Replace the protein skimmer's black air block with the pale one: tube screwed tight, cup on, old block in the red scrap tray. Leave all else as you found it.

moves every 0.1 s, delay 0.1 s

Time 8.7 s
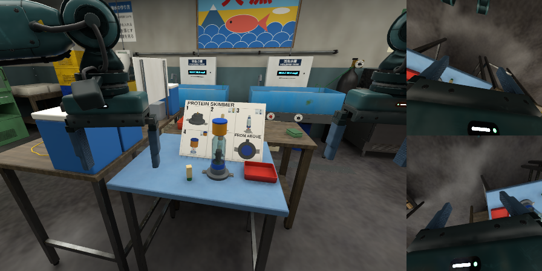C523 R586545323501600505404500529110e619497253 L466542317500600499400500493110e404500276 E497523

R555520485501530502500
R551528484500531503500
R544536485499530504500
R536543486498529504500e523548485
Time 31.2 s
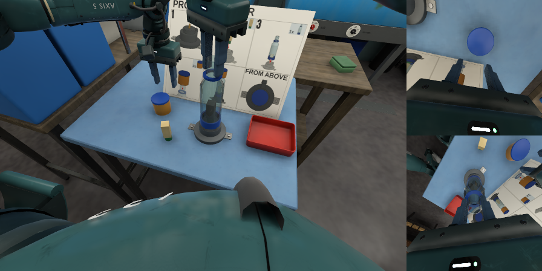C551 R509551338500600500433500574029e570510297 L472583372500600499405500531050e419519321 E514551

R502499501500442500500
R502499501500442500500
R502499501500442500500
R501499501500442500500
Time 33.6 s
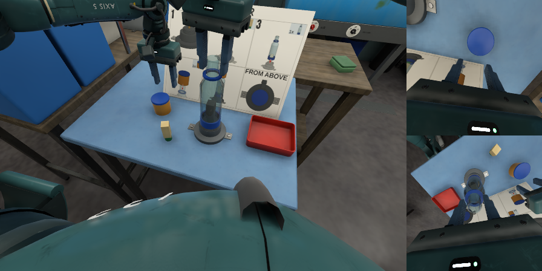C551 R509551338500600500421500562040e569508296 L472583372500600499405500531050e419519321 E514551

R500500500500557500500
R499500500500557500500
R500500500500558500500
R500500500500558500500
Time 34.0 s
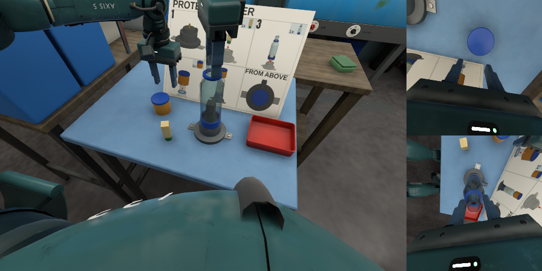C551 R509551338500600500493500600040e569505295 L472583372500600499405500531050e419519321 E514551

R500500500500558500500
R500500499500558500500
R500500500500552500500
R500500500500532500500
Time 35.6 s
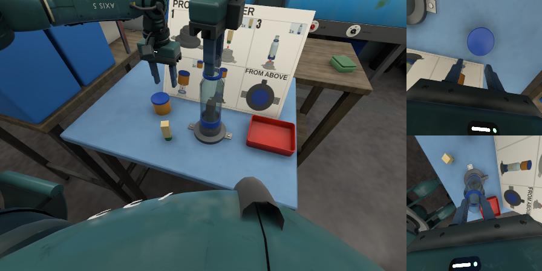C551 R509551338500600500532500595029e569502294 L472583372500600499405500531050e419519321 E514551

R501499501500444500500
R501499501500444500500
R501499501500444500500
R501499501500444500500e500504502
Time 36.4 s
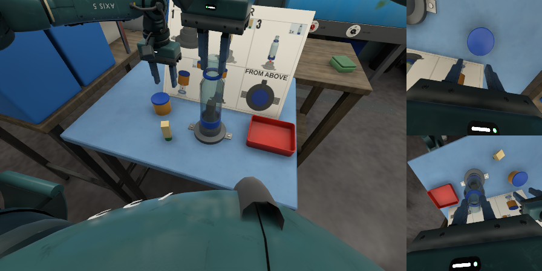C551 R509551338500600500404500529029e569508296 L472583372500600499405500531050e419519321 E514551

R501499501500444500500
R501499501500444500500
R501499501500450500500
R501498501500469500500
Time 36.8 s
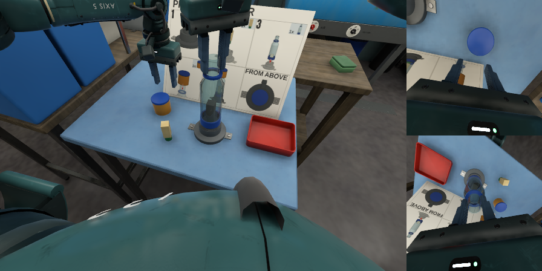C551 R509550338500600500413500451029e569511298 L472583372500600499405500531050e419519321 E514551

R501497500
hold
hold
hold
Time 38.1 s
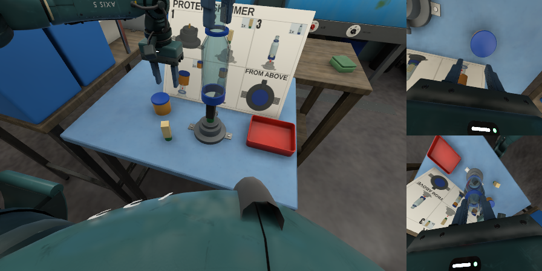C551 R510527339500600500421500439029e563499292 L475581370500600499405500531050e419518321 E514551

R551498513500524500500e531497494 L536475464
R555500514500527500500e533495491 L537475462
R555500514500527500500e531496491 L537474463
R556500515500527500500e528500493 L537474463
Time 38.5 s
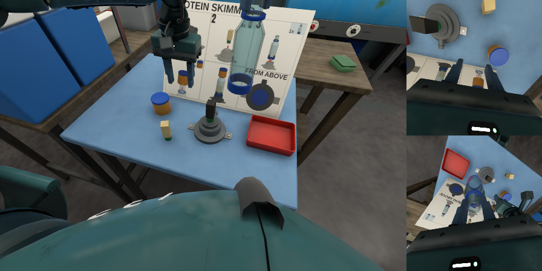C551 R529524343500600500406500466029e573496290 L489571356500600500405500531050e423511320 E514551

R556500514500527500500e524502494 L536475464
R555500514500527500500 L533479467
R553500514500527500500 L525491475
R551501513500526499500 L516505484
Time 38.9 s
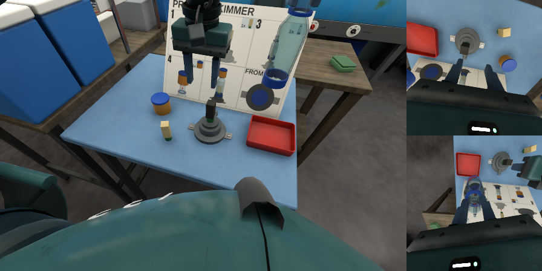C551 R552524349499600500400499505029e584497287 L503561341499600500405499531050e432504320 E514551

R540500510500520499500 L507516493500500499500
R526499506500512499500 L502519498
R512499503501506500500 L499514500
hold
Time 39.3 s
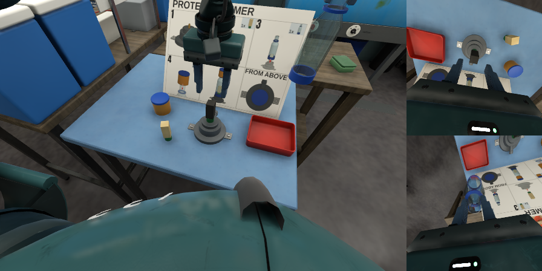C551 R569525353500600499406500534029e587498286 L508566336500600500405500531050e435505321 E514551

R500500500500500500500
hold
hold
L501508500e502500500
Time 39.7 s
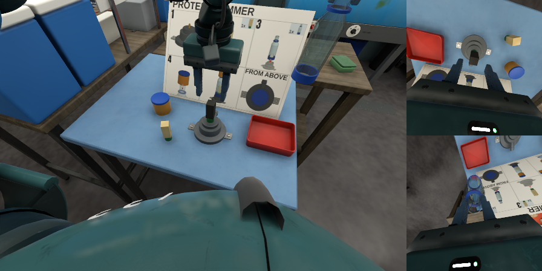C551 R571525354500600500406500535029e587498286 L507567337500600500405500531050e434506322 E514551

L501518500
L500528500
L500533500
L499530500
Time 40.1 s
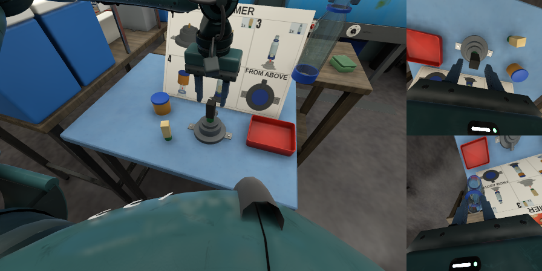C551 R570525354500600500406500535029e587498286 L508575337500600500405500531050e435509323 E514551

L500523500
L500512500
hold
hold
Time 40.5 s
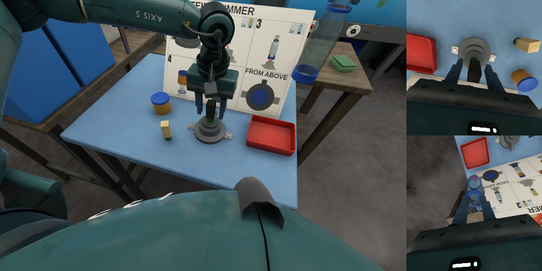C551 R570525354500600500406500535029e587498286 L508583337500600500405500531050e436512324 E514551

L500500500500500500460
L500500500500500500460
L500500500500500500463
hold
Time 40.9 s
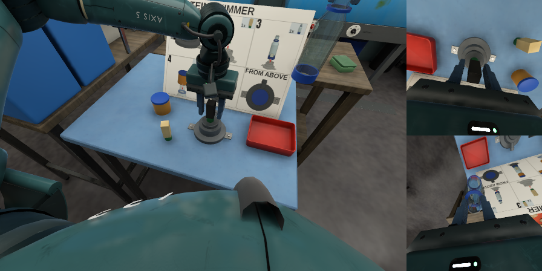C551 R570525354500600500406500535029e587498286 L508583337500600500405500531037e436512324 E514551

hold
hold
hold
hold
L500492500
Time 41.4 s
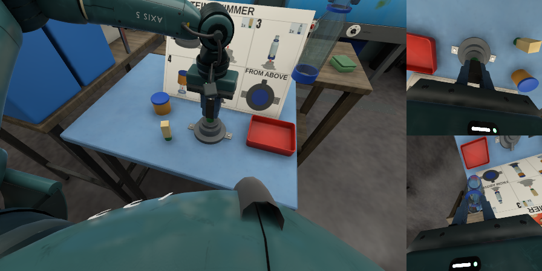C551 R570525354500600500406500535029e587498286 L508583337500600500405500531021e436512324 E514551

L500483500
L502472500e501485495
L506469499
L519478497
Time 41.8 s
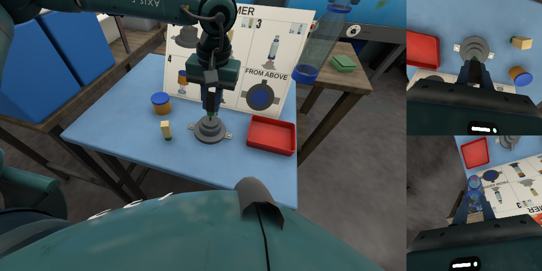C551 R570525354500600500406500535029e587498286 L508575337500600500405500531021e435510323 E514551

L532492495
L543501494
L549505493
L552506493e551505499
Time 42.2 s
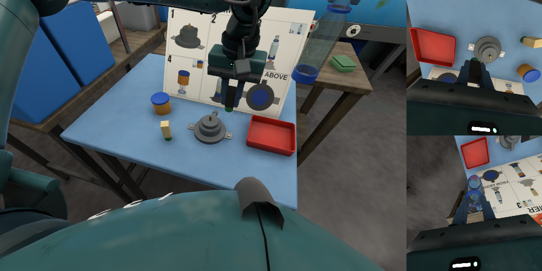C551 R570525354500600500406500535029e587498286 L522572335499600499405500531021e446507324 E514551

L553506493e552504495
L552506493
L547507493
L535513495
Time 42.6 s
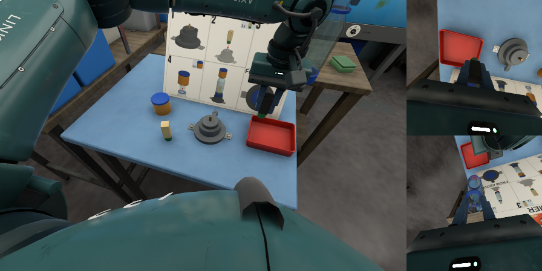C551 R570525354500600500406500535029e587498286 L544575332499600499405499531021e468510322 E514551

L522520497
L510523499
L503520500
L500512500
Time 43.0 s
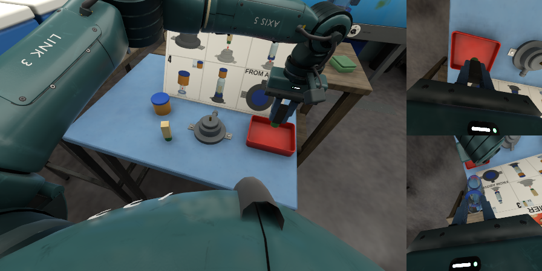C551 R570525354500600500406500535029e588498286 L552583331500600499405500531021e479516320 E514551

hold
hold
hold
L500508500
L500517500
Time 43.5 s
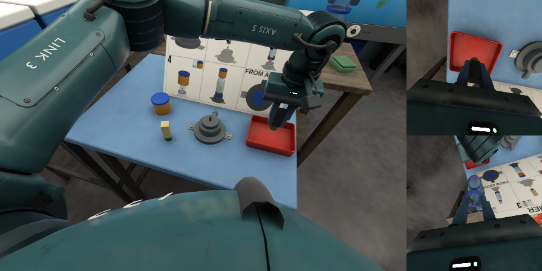C551 R570525354500600500406500535029e588498286 L552585331500600500405500531021e479517320 E514551

L500523500
L500523500
L500519500
L500512500
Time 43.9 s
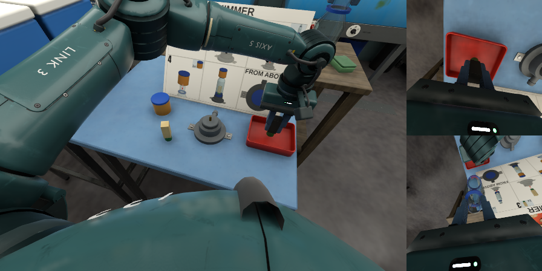C551 R570525354500600500406500535029e588498286 L552594331500600499405500531021e480523321 E514551

L500505500
hold
hold
L500500500
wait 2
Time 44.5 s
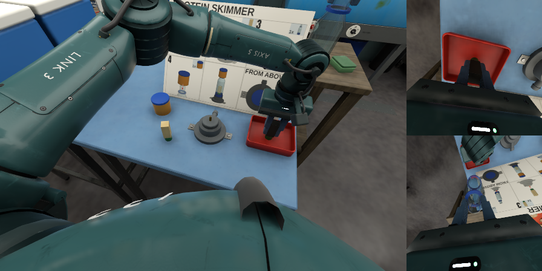C551 R570525354500600500406500535029e588498286 L552596331500600500405500531021e480523321 E514551

hold
L500500500500500500518
hold
hold
hold
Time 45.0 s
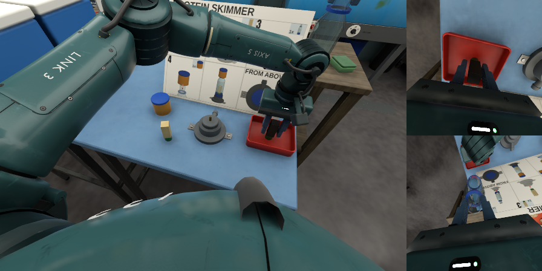C551 R570525354500600500406500535029e588498286 L552596331500600500405500531039e480523321 E514551

hold
L500494500
L500486500
L500472500
L499461500500499500529
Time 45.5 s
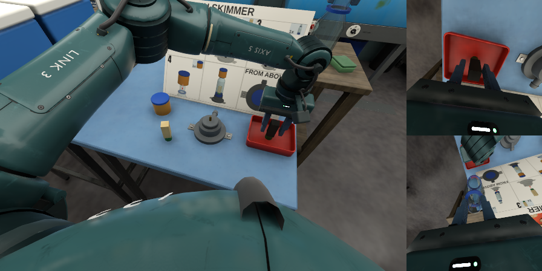C551 R570525354500600500406500535029e588498286 L552593331500600500405500531039e480522321 E514551

L490463500500498500500
L478474500500497500500
L464486500500495500500
L454492500499492500500
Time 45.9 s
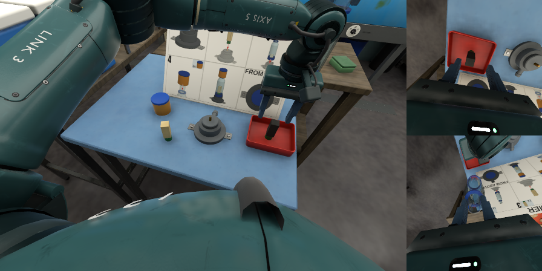C551 R570525354500600500406500535029e587498286 L548580331500600500404500528062e474514322 E514551

L448494499499491500500e450486506
L446495500500491501500e449486502
L445495500500492501500e447489499
L446495500499492500500e448494496
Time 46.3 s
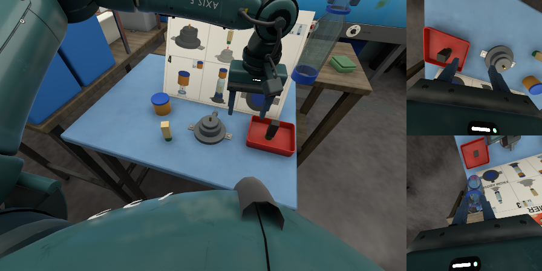C551 R570525354500600500406500535029e588498286 L524576331500600500401500515068e448508324 E514551

L445495500499491500500e447495492
L446495499500491501500
L445495499500491501500
L445494500500491501500
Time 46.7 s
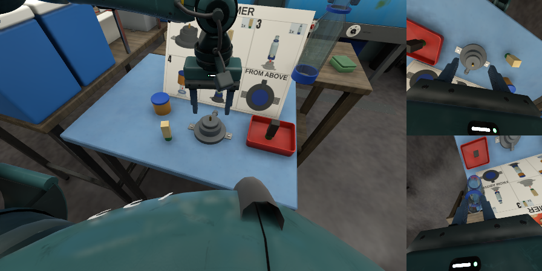C551 R570525354500600500406500535029e587498286 L505574330501600500400501504068e431506321 E514551

L447495500499492501500
L449496500499492501500e454505478
L461504500500494500500
L476514500500496500500
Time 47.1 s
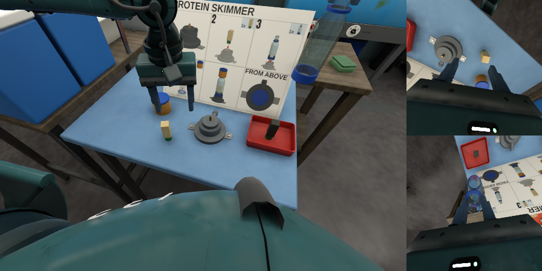C551 R570525354500600500406500535029e588498286 L481572330501600500400500491068e407509311 E514551

L488520500
L496520500
L499514500
hold
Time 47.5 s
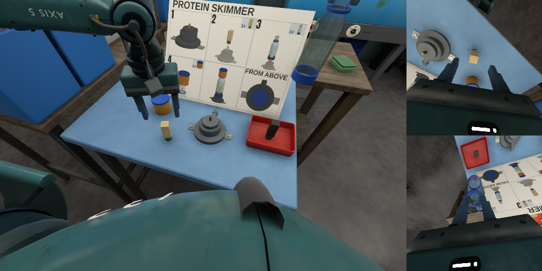C551 R570525354500600500406500535029e588498286 L476579330501600499401501489068e404512310 E514551

hold
hold
L501508500
L501517501
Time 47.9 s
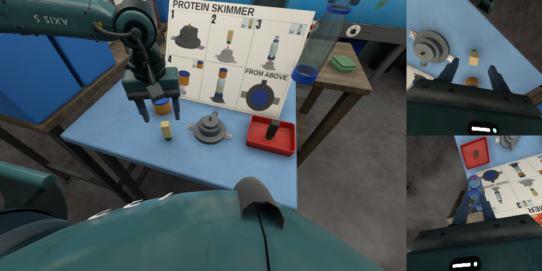C551 R570525354500600500406500535029e588498286 L476580330501600499401500489068e404513311 E514551

L500528500
L500533500e506510507
L500530500
L500522500
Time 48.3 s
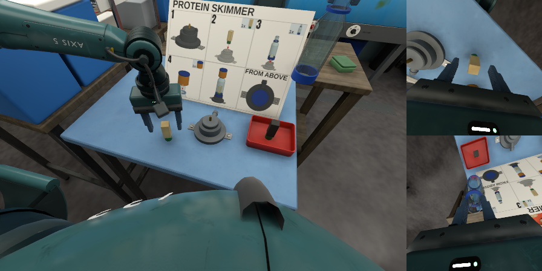C551 R570525354500600500406500535029e588498286 L476594330500600499401500489068e406517314 E514551

L500512500
hold
hold
L500500500500500500460
L500500500500500500460
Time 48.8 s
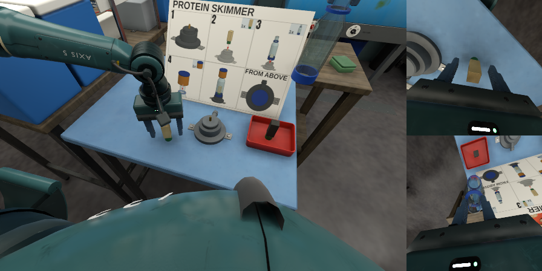C551 R570525354500600500406500535029e588498286 L476597330500600499401500489068e406519314 E514551

L500500500500500500460
L500499500500500500460
L500500500500500500460
L500500500500500500468
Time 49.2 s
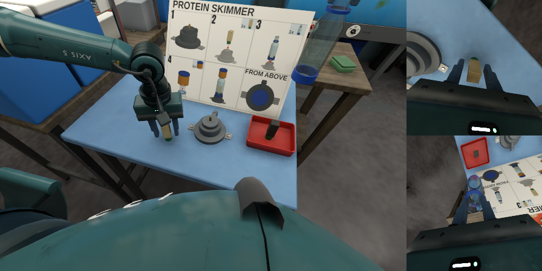C551 R570525354500600500406500535029e588498286 L476597330500600499401500489037e407519314 E514551

hold
hold
hold
hold
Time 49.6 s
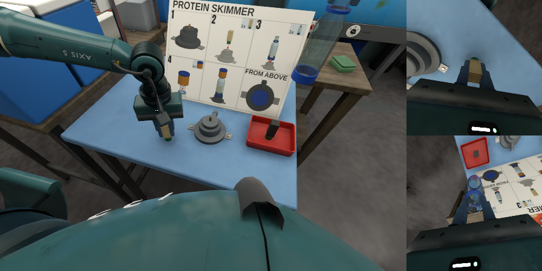C551 R570525354500600500406500535029e588498286 L476597330500600499401500489021e407519314 E514551

L500490500
L503480500
L515472503
L528468506
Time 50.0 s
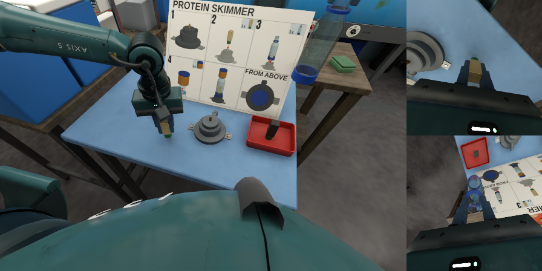C551 R570525354500600500406500535029e588498286 L477591330500600499401500489021e406517314 E514551

L539467508e536480513
L544468509e542480513
L547468510e544481511
L544471509
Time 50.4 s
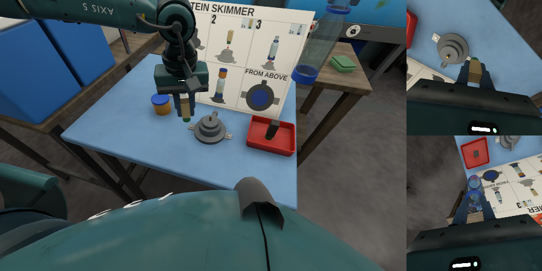C551 R570525354500600500406500535029e588498286 L493578334500600499401500489021e419510318 E514551

L536480507
L526491505
L514505503
L505514502
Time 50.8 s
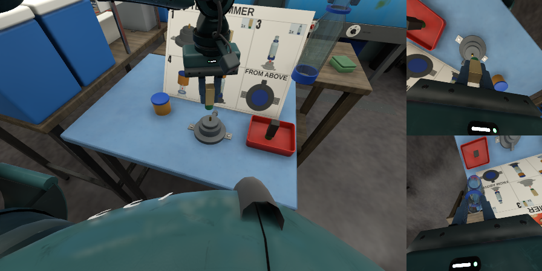C551 R570525354500600500406500535029e588498286 L507571337500600499401500489021e434506321 E514551

L500512501
hold
L500500500
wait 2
L500502500
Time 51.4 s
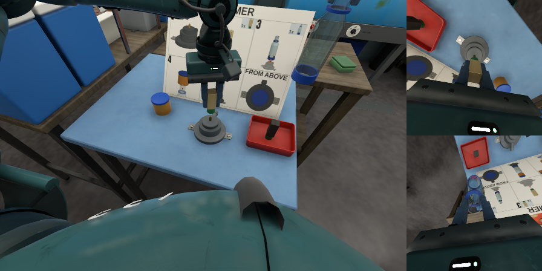C551 R570525354500600500406500535029e588498286 L508575337500600499401500489021e435507322 E514551

L500505500
L499506500
L500506500
L500506500
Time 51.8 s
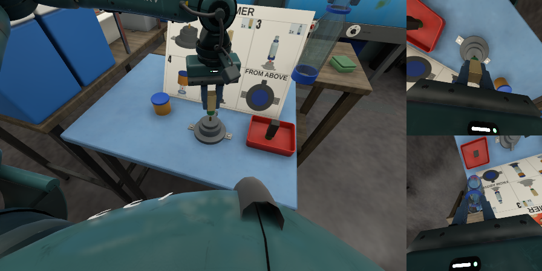C551 R570525354500600500406500535029e588498286 L508576337500600499401500489021e435508323 E514551

L500506500
L500506500
L500506500
L500506500
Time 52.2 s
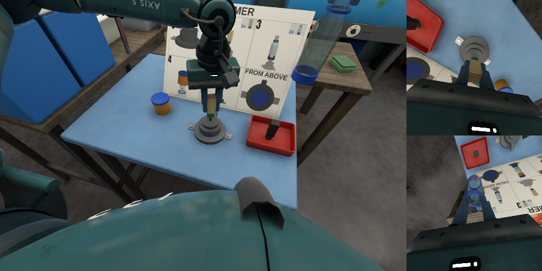C551 R570525354500600500406500535029e588498286 L508579337500600499401500489021e435509323 E514551

L500506500
L500506500
L500506500
L500506500
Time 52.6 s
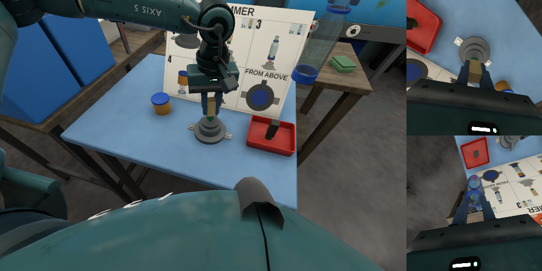C551 R570525354500600500406500535029e588498286 L508581337500600499401500489021e436511324 E514551

L500506499
L500505499
L500503500
hold
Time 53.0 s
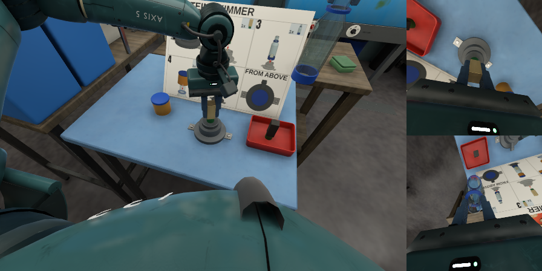C551 R570525354500600500406500535029e588498286 L508584337500600499401500489021e436512324 E514551

hold
L500501500500500500518
hold
L500501500
hold
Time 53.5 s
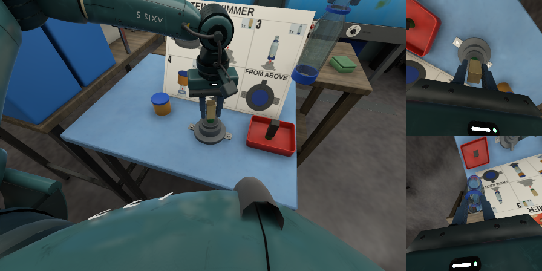C551 R570525354500600500406500535029e588498286 L508584337500600499401500489035e436512324 E514551

R496499499500498500500 L500496500
R489497498500495500500 L500487500e500491497
R478494495500490500500 L499474501e498485494
R465492491500483500500 L499462501
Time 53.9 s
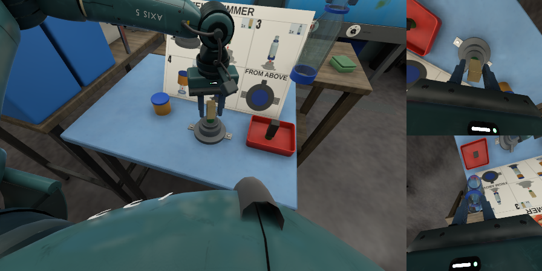C551 R569525353500600500405500532029e587498286 L508582337500600499401500489039e436511324 E514551

R454491488500477500500 L494462504500501500540
R448491486500475500500 L484475510500504500540
R447494486500475500500 L471492517500507500540
R447497487500474500500 L460503524500510500540
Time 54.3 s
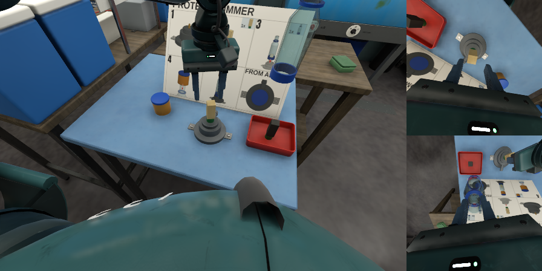C551 R551521349500600500400500503029e581496287 L505568339500600499400500491052e432505321 E514551

R448500487500474500500 L454509528500511501537e467511494
R447503486500474500500 L451510530500512501500e468511492
R448507486500475500500 L452509529500512501500e471513492
R450509487500476500500 L452510529500512501500e474514492
